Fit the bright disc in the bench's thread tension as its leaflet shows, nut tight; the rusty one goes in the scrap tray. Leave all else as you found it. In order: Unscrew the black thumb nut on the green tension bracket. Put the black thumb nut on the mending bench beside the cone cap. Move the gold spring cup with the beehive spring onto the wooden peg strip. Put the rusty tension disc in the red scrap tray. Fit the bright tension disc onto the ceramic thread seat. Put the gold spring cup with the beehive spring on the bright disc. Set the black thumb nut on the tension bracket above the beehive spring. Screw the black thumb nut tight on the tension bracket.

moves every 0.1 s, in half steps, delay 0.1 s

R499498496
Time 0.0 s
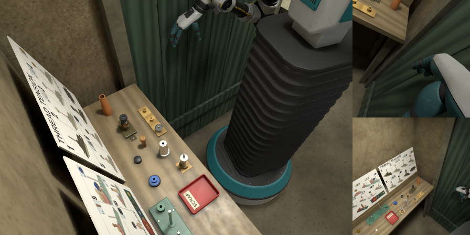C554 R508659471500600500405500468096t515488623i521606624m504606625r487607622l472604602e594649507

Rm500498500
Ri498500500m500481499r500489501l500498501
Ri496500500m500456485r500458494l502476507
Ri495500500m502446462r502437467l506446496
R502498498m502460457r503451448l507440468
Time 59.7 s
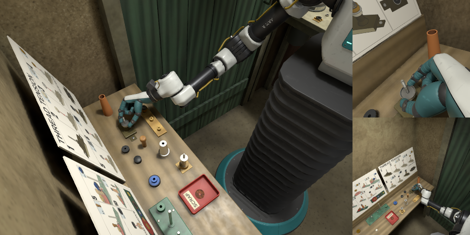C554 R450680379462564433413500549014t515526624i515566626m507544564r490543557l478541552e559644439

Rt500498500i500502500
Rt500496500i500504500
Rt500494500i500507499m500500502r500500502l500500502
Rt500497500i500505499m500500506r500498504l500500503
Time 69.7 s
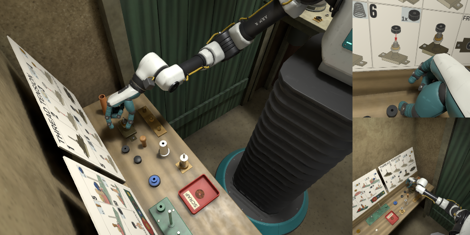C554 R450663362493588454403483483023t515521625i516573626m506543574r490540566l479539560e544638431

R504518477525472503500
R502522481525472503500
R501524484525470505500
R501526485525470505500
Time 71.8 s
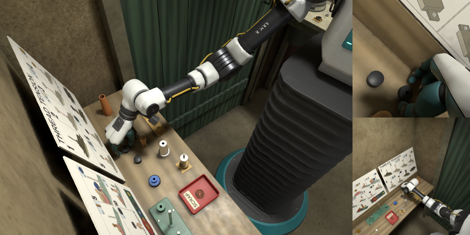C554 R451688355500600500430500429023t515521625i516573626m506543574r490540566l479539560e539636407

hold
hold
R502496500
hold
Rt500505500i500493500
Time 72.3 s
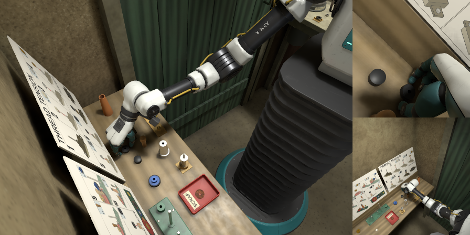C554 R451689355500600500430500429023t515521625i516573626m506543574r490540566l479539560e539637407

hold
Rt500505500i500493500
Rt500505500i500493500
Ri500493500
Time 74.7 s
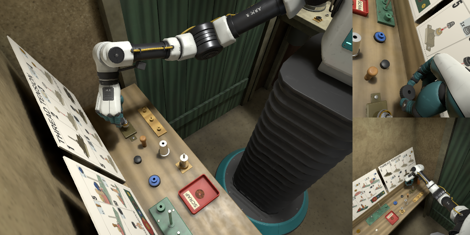C554 R449662369499600500505500400013t515527624i515564625m507545563r490542556l478542551e522619415

R501502545500468500500
R500506541502472500500
R503512524502482500500
R505516507500492500500
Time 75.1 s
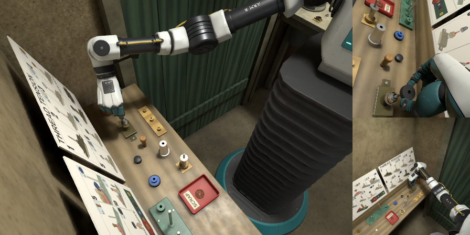C554 R448664378500600500527500404013t515527624i515564625m507545563r490542556l478542551e518611413

hold
hold
R506496501
hold
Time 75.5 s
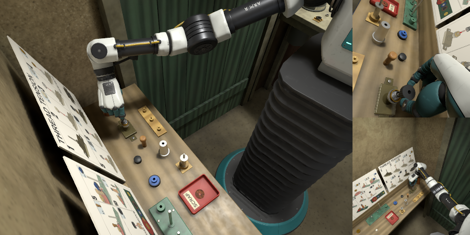C554 R449666378500600500528500404013t515527624i515564625m507545563r490542556l478542551e517609411

hold
R508496498
R510496498
R508500500
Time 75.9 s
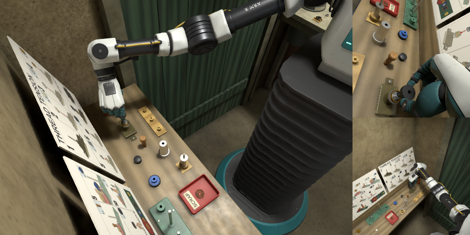C554 R449667378500600500528500404013t515527624i515564625m507545563r490542556l478542551e517610411

R507504503
R506506501500498500500
R506506499
R504506499
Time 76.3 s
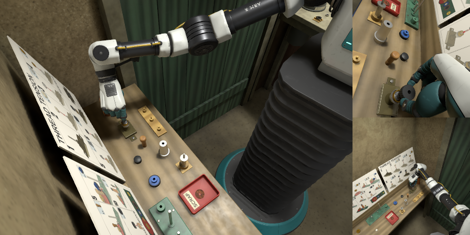C554 R449669378500600500529500404013t515527624i515564625m507545563r490542556l478542551e517610410

R504506501500504500500
R504504501500520500500
R504500501500538502500
R506496501500544502500
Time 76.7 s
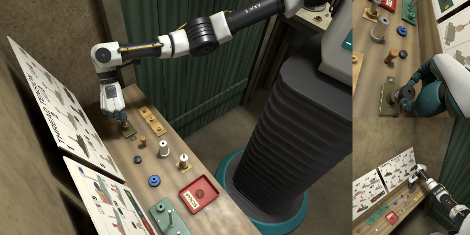C554 R449670378500600500519500402013t515527624i516564625m507545563r490542556l478542551e518612412

R506496501500546500500
R504498499500552500500
R502498500500568500500
R504496499498580500500
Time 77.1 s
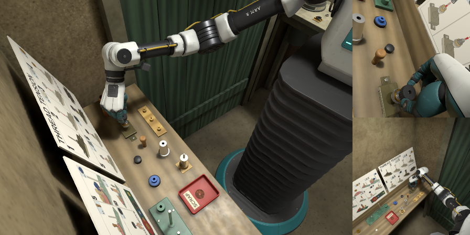C554 R449670378500600501482501402012t514527624i516564625m507545563r490542556l478542551e526622425

R504496499498586500500
R504496499498586500500
R502496500498588500500t504512497r500501500
R502498500500594500500
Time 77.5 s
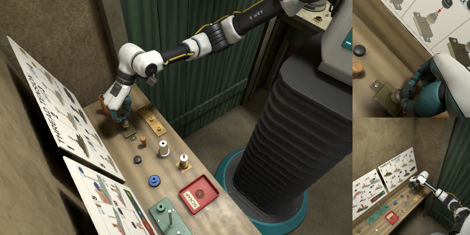C554 R449670378500600499423500437012t514527624i515564625m507545563r490542556l478542551e537631433

R502496500500600502500
R502496498500604502500
R502498498502606500500
R502496498502576500500
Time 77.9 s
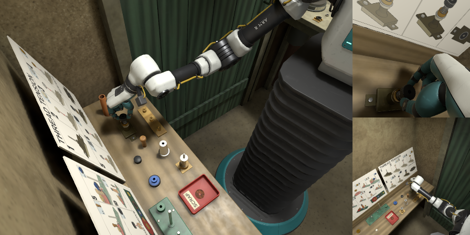C554 R449670378500600499400500497012t515527624i515564625m507545563r490543556l478542551e541638422

hold
hold
hold
R504496501500496500500t502507498i501493498
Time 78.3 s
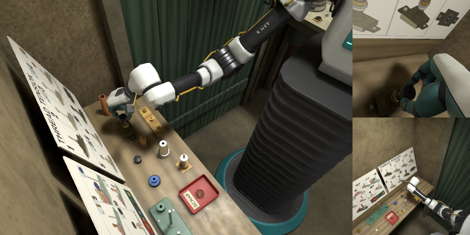C554 R449670378500600500402500521012t515527624i515564625m507545563r490543556l478542551e542639412

R506496501500484500500t500501500i500499500
R506496501502454500500t500498500i500502500
R504496499500424500500t499496500i500503500
R504496501500410500500t499494500i500505500m500500502r500499501l500499501
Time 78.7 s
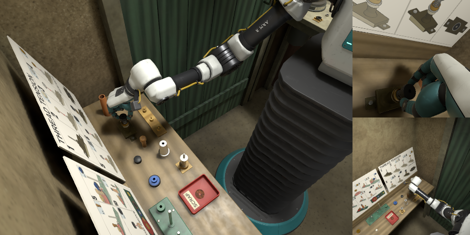C554 R449671378501600500401501489016t515526624i515568626m507545563r490543556l478542551e542638421

R504494501498406500500t500496500m500499505r500500503
R502494500498408500500m500500506r500499504l500499504
R502494498498414500500m499500506r500498507
R514494487498444500500m499500506l501499506
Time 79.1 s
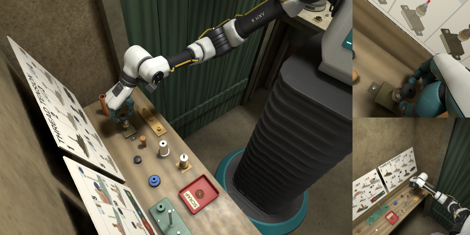C554 R450671378500600501430501429021t515522624i515572626m507544569r490541561l478540554e536630434

R529494480m500499504r500499505
R542496494500496500500m500499503r500500502l501499504
R540496516t500501500i500499499r500500502
R507496527m500500501r500500501
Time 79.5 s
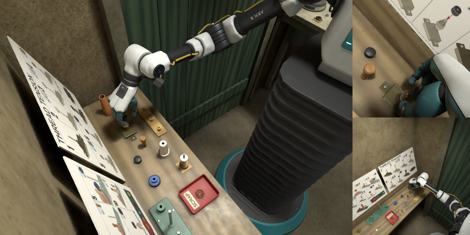C554 R456670377500600501437500423021t515522624i515572626m506543574r490540566l479539559e538630440

R469498529
R454498534
R452498544i498499500
R449500512i498491499
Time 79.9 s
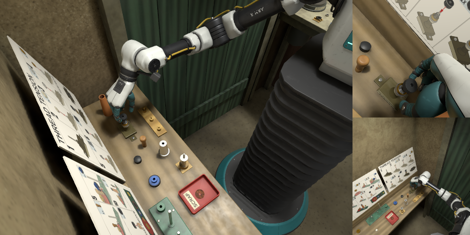C554 R449670384500600500437500422023t515523624i515577626m506543574r490540566l479539559e534626440

R450498463i500491499
R489494443i500498500
R533494453
R549494462i500501500
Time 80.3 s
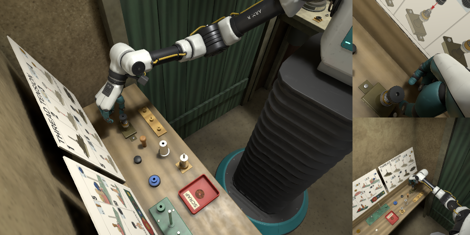C554 R444671377500600500437500423020t513522624i515570625m506543574r490540566l479539559e531627428

R547496458t506502500
R551496492t510507500
R553498538t506508500
R518498551t501502500
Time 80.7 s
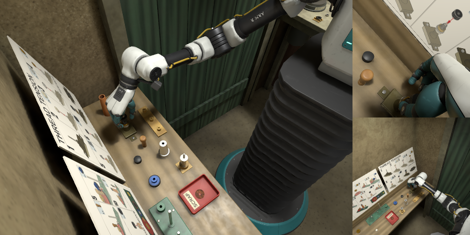C554 R455670376499600501437500423020t517523624i515571625m506543574r490540566l479539559e538630438

R475496538t499500500
R458496535t498499500
R454498544i498498500
R449500512i498490499
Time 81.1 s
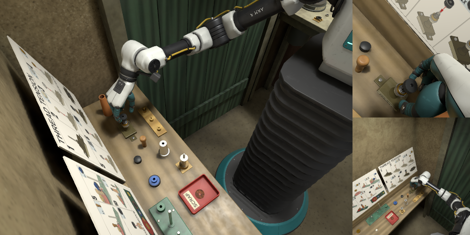C554 R449670384500600500437500422022t516523624i515577626m506543574r490540566l479539559e534626440

R449498461i500492500
R487494444i500498500
R534494454i501500500
R549496462i500501500
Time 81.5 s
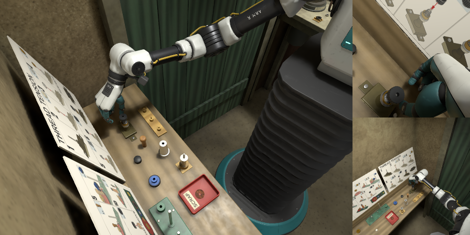C554 R445671377500600501437501423021t510521624i515570625m506543574r490540566l479539559e532628429

R549496458
R551496492t509508500
R553498540t505508499
R518498551t501502500
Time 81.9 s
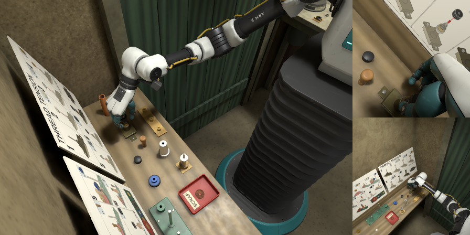C554 R456671376499600501437500423019t516523624i515571625m506543574r490540566l479539559e538631437

R475496538t499499500
R456496535
R454498546
R449498512i498491499
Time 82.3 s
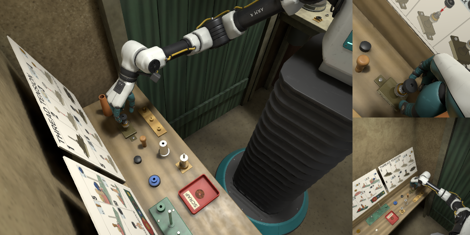C554 R449671384500600500437500422023t515522624i515577626m506543574r490540566l479539559e534626440

R449496461i500492499
R488494441i500498500
R534496454
R547496462i500501500
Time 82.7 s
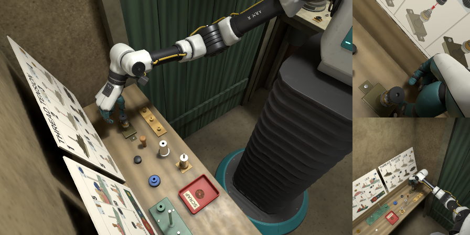C554 R444671377500600500437500423021t513521624i515571625m506543574r490540566l479539559e531627428

R549496458
R551496492t508508500
R553498540t505508500
R519498553t501502500
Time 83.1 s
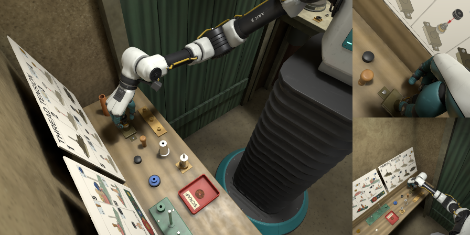C554 R455671376500600501437500423020t516523624i515571625m506543574r490540566l479539559e538631437

R475496538t499500500
R458496535
R454498544
R449500512i499490499
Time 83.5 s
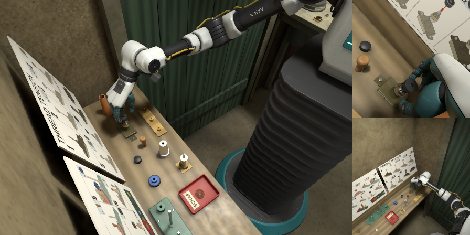C554 R450670382500600500437500422024t515523624i515580626m506543574r490540566l479539559e535627440

R449498461i500492499
R489494443i500498500
R534494454
R549494462i500501500
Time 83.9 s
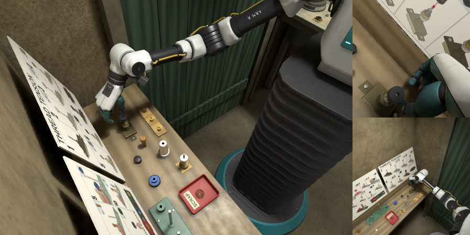C554 R445671377500600501437501423021t510521624i515571625m506543574r490540566l479539559e532628429

R544496456t506502500
R522496489t509507500
R501496535t506509499
R492496542t501502500
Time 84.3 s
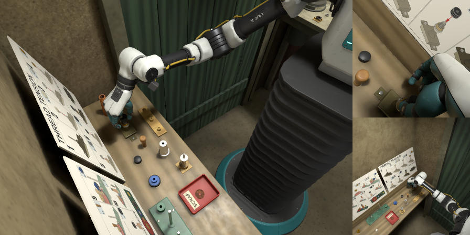C554 R450671376500600501437500423020t517523624i515571625m506543574r490540566l479539559e535630432

Rt499500500
Rt498499500
hold
hold
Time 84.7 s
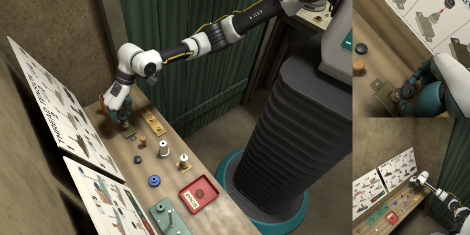C554 R449671378500600500437500423020t515523624i515571625m506543574r490540566l479539559e534629434

hold
R502498502
hold
R504498501
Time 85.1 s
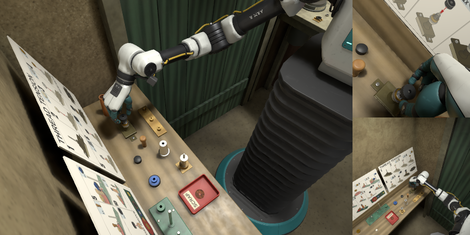C554 R449671378500600500437500423020t515523624i515571625m506543574r490540566l479539559e534629434

hold
hold
hold
R516494487
R531494480
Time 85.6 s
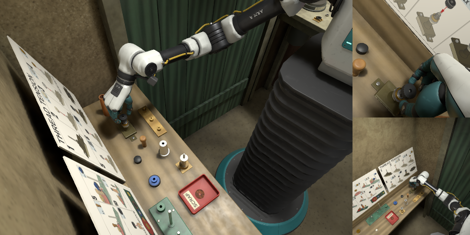C554 R450671378500600500437500423020t515523624i515571625m506543574r490540566l479539559e535629434

R540496494
R536496517
R504496528
R467496527
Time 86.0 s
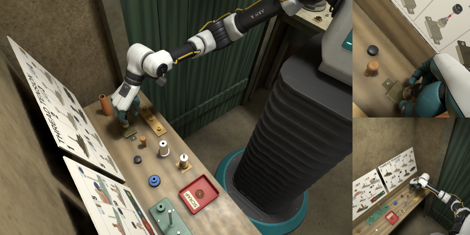C554 R456671379500600500437500423020t515523624i515571625m506543574r490540566l479539559e538629441

R456498533
R452498544
R447500509i499491499
R451496459i500493499
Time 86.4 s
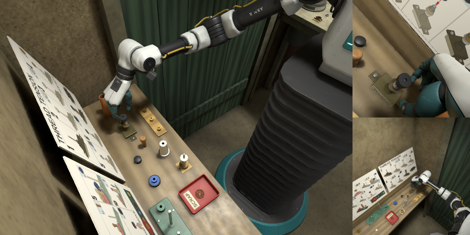C554 R445671384500600500437500423020t515523624i515572625m506543574r490540566l479539559e532626436

R492494442i500498500
R536494454i500500501
R549496462i500501500
R549496460
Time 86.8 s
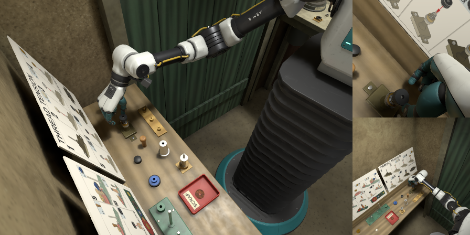C554 R447671375500600501437501423027t507515624i515571626m506543574r490540566l479539559e534630429

R552496496t510508500
R551498541t506508500
R514498550t501502500
R473496538t499500500
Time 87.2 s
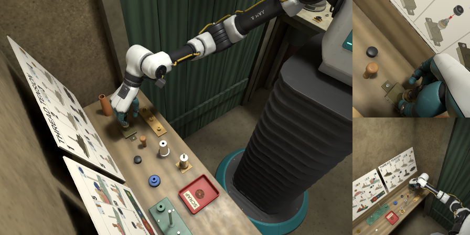C554 R456671378499600501437500423019t517523624i515571625m506543574r490540566l479539559e538631437

R456496535t498499500
R454498544
R450498506500502500500i499490499
R453496457i500494500
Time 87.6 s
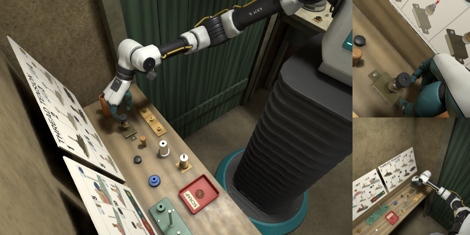C554 R447671385500600500437500423021t515523624i515573625m506543574r490540566l479539559e534626440

R492494442i500499500
R536494456
R549496462
R547496460
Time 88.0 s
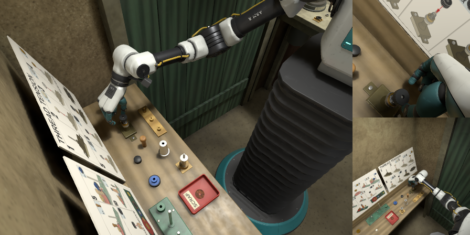C554 R446671376500600501436500423024t508518624i515571625m506543574r490540566l479539559e532628429

R552496496t510508500
R551498541t505507499
R516500550t501501500
R473498538t499500500
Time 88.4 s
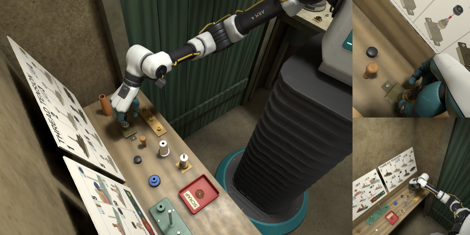C554 R456671378500600500436500423019t517523624i515571625m506543574r490540566l479539559e538631438

R456496535t498499500
R452496544
R450498506i498490499
R453496457
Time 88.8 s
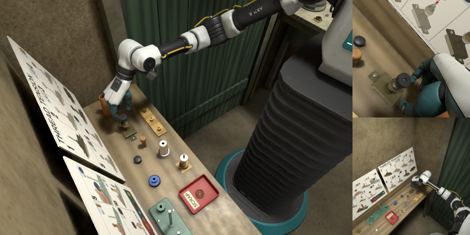C554 R445671384500600499436500423020t515522624i515572625m506543574r490540566l479539559e532626436

R492494442i500499500
R536494456
R549496462
R549496460t507502500
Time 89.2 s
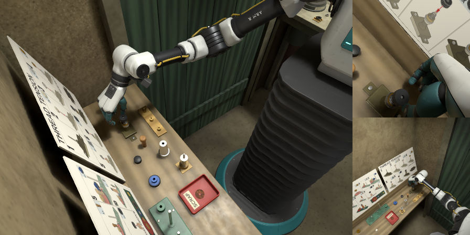C554 R446671376500600501436500423024t508518624i515571625m506543574r490540566l479539559e532628429

R552496496t510508500
R551498541t505507500
R515500552t500502500
R473498540t499500500
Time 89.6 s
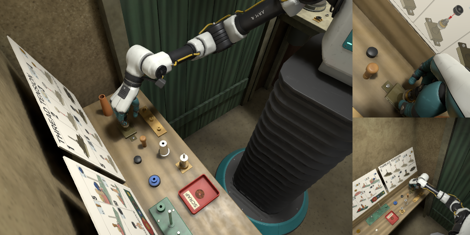C554 R456671378499600500436500423019t517523624i515571625m506543574r490540566l479539559e538631438

R456496535
R458496543t499499500
R483498506i498490499
R506498460i500492499
